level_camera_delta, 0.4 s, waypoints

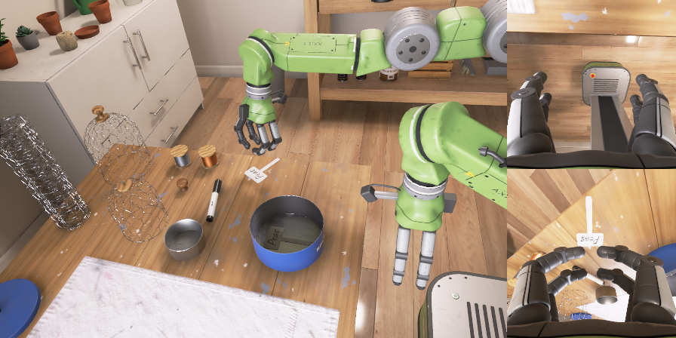R -80 589 724, -17 97 -15, 65 0 -76, 15, tips 18 -16 131, 18 15 131, -18 15 131, -18 -15 131. L 199 577 390, 0 100 0, 30 0 96, 126, tips 18 74 147, 18 -74 147, -18 -74 147, -18 74 147. Camera 672, -10 67 74, 99 15 0

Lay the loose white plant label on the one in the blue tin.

R501539500500500500499t500500500i500500500m500500500r500500500 L500538500
